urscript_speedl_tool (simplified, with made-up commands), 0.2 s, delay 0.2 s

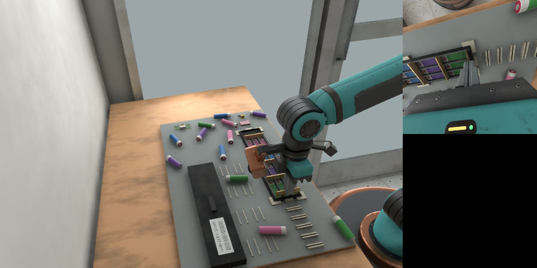R 200 602 568, 0 100 0, 20 0 -98, 1. Camera 648, -3 58 81, 100 6 0

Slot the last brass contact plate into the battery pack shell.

speedl(in_tool([-0.002, 0.002, 0.025, 0.00, 0.00, 0.00]), a=5)
rq_move(255)
